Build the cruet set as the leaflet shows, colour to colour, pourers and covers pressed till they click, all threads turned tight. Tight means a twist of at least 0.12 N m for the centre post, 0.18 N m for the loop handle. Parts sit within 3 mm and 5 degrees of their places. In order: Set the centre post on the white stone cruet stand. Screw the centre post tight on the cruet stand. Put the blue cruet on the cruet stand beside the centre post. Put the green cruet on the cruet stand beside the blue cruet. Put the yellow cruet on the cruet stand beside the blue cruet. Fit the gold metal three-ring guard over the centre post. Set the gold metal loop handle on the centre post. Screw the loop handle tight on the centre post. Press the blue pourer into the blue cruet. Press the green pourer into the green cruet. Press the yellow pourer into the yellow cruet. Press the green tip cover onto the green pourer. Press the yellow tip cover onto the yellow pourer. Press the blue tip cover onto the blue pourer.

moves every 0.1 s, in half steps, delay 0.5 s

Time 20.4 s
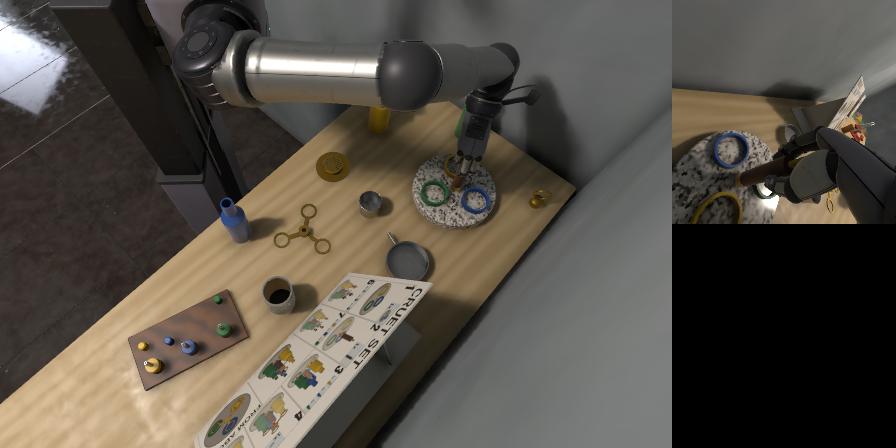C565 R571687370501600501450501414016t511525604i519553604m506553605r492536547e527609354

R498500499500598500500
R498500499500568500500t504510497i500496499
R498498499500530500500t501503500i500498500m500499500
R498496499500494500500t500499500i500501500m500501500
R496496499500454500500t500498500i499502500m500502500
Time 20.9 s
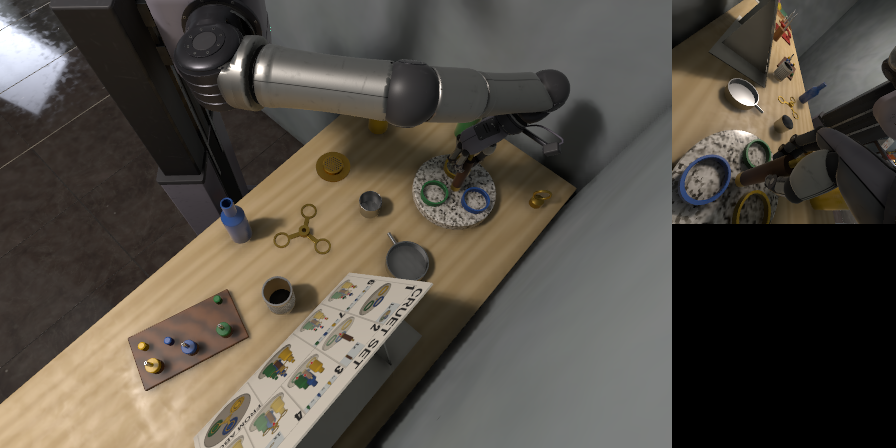C565 R571687370500600500400500494015t511525604i519553604m506553605r492536547e528619354

R497496501500420500500t500497500i500504500m500503500
R497496501500388500500t500497500i500504500m500504500
R499496504500368500500t500497500i500501500
R499496504498356499500
R499498504498352499500t501498500i500501500m500501500r500499504
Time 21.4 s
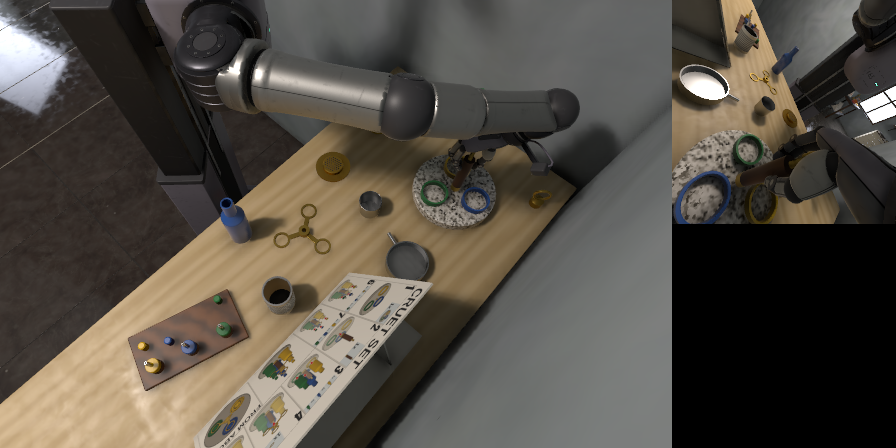C565 R571687370500600500401500513019t511523605i519554605m506555605r492536547e527619351

R497498501497350501500r500498505
R497498501497350501500m500501500r500498506
R497498501499350502500t501500500i500502500r500499505
R497496503500348500500t501500500
R497496503500348500500i500501501r500500502
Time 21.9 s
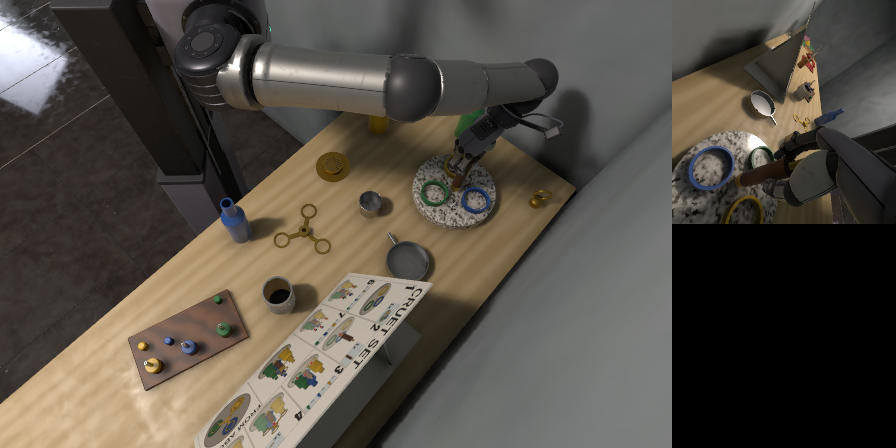C565 R571687370501600500426501433025t511520604i519557605m506559605r492536548e528613355

R497498503500348500500
R496498505500350500500
R496498505500352500500t500504500i500496500m500496500
R494498504498360499500t500505500i500494500m500495500
R494498504498374499500t500505500i500494500e442496422
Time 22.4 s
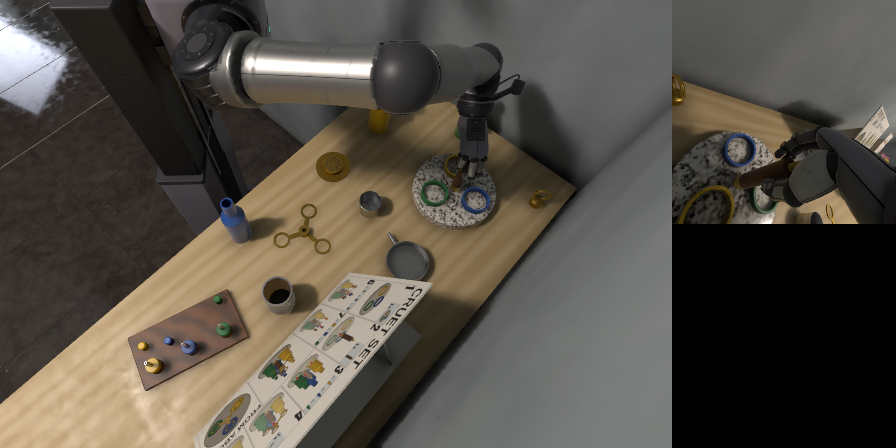C565 R571687369500600500521500402028t512519604i519560605m506560605r492534555e523602347

R495498502498402499500t499500500i500494500m500495500
R497498501501434498500t500499500i500494500m500495500
R499498502501474498500i500498499m500495500
R499498504500508500500t500502500i500496499m500499500
R497498503500548500500t500507499i499494498m500498499
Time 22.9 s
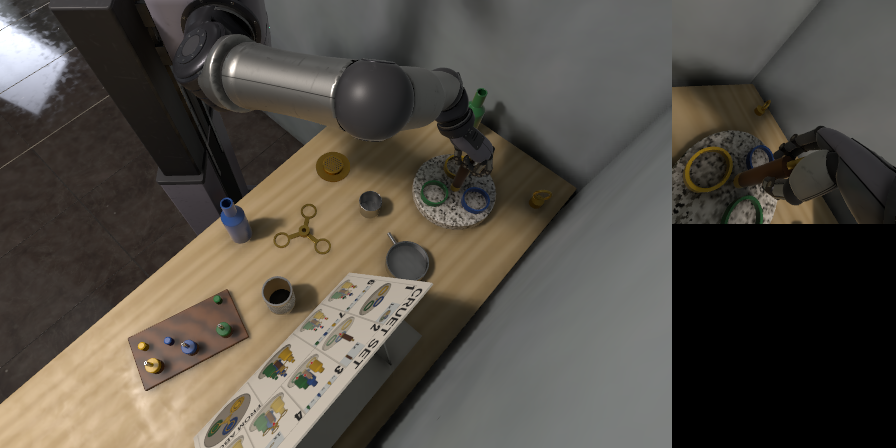C565 R571687370500600500593500464020t513523605i520555606m506555605r492534555e512596331

R497498503500582500500t501512497i499492498m499496498r500500498
R499500502500614500500t502513496i499491497m499494497
R499498502500634500500r500500497
R499498502500646500500t503512496i498490497m500494497
R499498504500650500500t503513496m500495498r500500498e555534581
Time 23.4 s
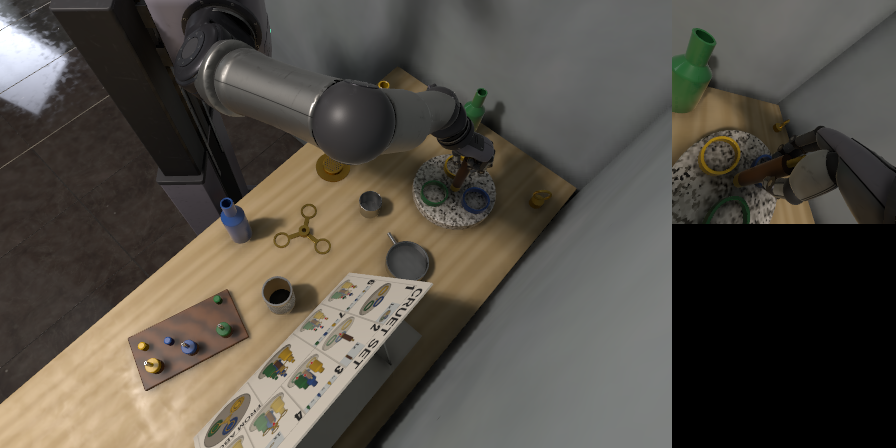C565 R571687370500600500598500482017t512523605i520553606m506553606r492534555e509596328

R499498504498652499500i498492498m500496499r500500498
R497498503497654501500
R499498504499654502500r500500498
R499498504500652500500
R499498502500652500500t505515496r500501498
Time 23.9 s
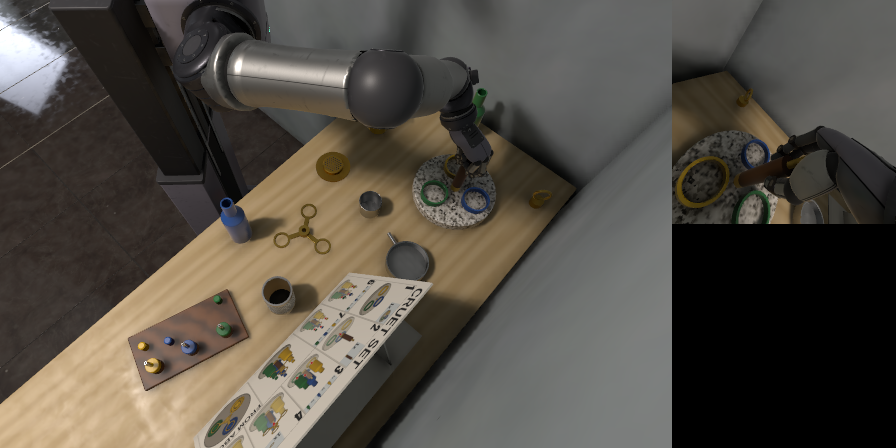C565 R571687370500600501550501413015t511523604i520551605m505550604r492534552e520599342

R499498502500652500500
R499498502500654500500
R500498500500652500500
R500498500499642502500r500501499
R501498498501626503500
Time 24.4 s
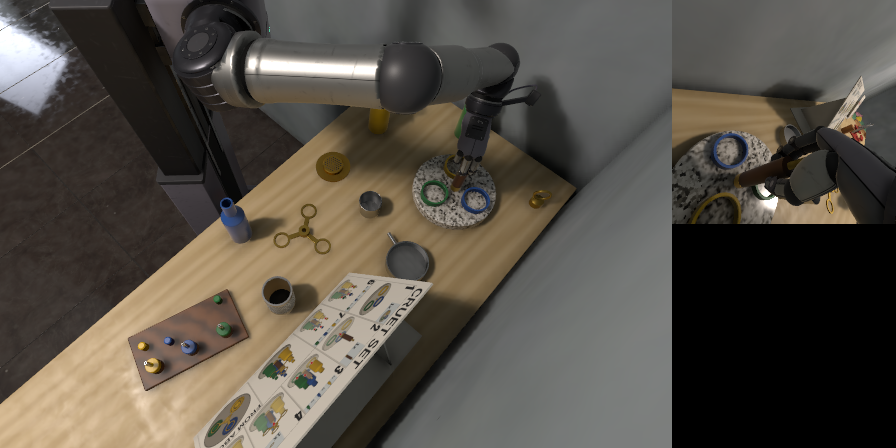C565 R570687370501600500450501413015t510523604i520551606m505550605r492534549e527609353

R501498498502598501500
R501498498500570500500
R499498497500542500500
Rt505513497i498491497r500501499
hold
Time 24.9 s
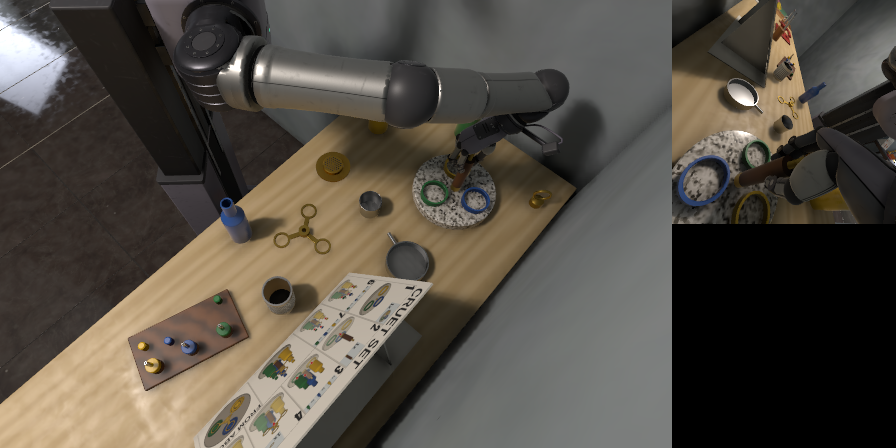C565 R570687370500600500400500494014t511524604i520551606m505551605r492535548e528619353

hold
hold
R500498500498490499500t504510498i499493498m500496499
R500498500498474499500t501503499i500497499m500499499
R500498500498444499500t500499500i500501500m500501500
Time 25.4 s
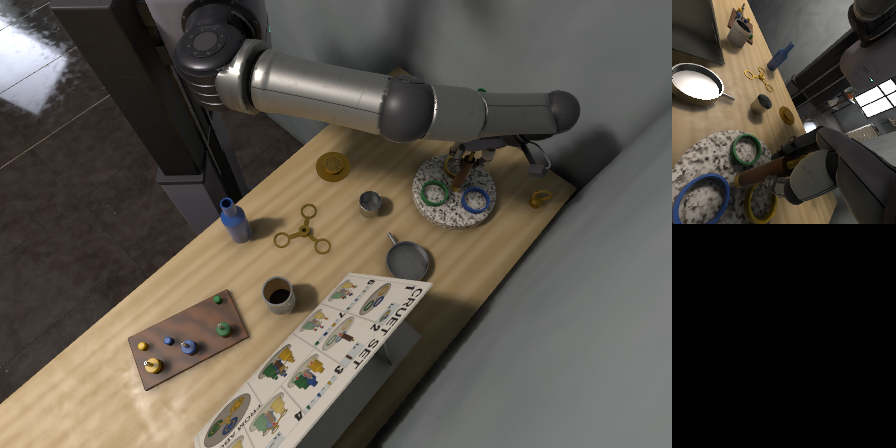C565 R570687370500600500403500525015t511524604i520552606m505551605r492536547e527620350

R501498498500416500500t500498500i500502500m500502500
R498498499500388500500t500497500i499503500m500504500
R498498499500368500500t500496500i499504500m500504500
R499498502500356500500t500495500i500507500m500507500r500499504
R499498502498350499500t501498500i500505499m500505500r500497505
